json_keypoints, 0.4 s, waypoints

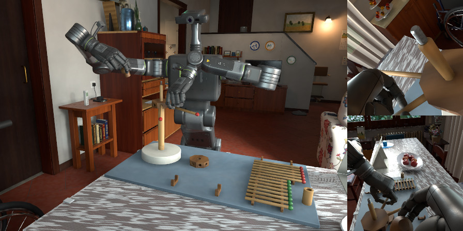R 490 -201 410, -51 39 -76, 53 84 8, 29, tips 15 25 125, 24 70 125, 6 69 125, -10 43 56, -22 42 51. L 463 12 248, 0 1 -100, -90 43 1, 0, tips 17 -37 106, 19 -56 107, 7 -45 63, -10 -43 56, -21 -40 53. Base. Camera 1423 279 476, -93 -27 -24, -28 96 1
{"right": {"points": [550.9, -248.5, 501.2, 476.5, -222.0, 407.6, 502.6, -180.2, 411.7], "thumb": [15.5, 24.9, 124.6], "index": [23.6, 69.6, 124.9], "middle": [6.1, 69.2, 125.3], "ring": [-9.7, 43.5, 55.5], "little": [-21.9, 41.5, 50.9]}, "left": {"points": [462.6, 10.3, 368.4, 453.5, 16.3, 248.5, 471.6, 7.6, 248.3], "thumb": [17.4, -36.6, 105.8], "index": [19.1, -56.3, 107.3], "middle": [6.7, -45.4, 62.5], "ring": [-9.9, -42.9, 56.3], "little": [-21.0, -40.0, 52.5]}, "base": [0.0, 0.0, 0.000]}

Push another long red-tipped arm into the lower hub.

{"right": {"points": [550.7, -248.7, 501.1, 480.2, -216.1, 408.0, 498.7, -186.6, 410.9], "thumb": [15.2, 36.4, 122.1], "index": [22.5, 64.1, 123.5], "middle": [6.0, 63.3, 123.4], "ring": [-9.8, 42.8, 55.8], "little": [-21.5, 41.5, 50.9]}, "left": {"points": [484.7, -6.6, 368.4, 478.9, 1.1, 248.4, 492.9, -13.1, 248.5], "thumb": [18.4, -41.4, 103.4], "index": [19.6, -51.9, 104.8], "middle": [6.8, -44.6, 63.1], "ring": [-10.0, -43.1, 55.9], "little": [-20.9, -40.7, 52.6]}, "base": [0.0, -0.1, 0.000]}
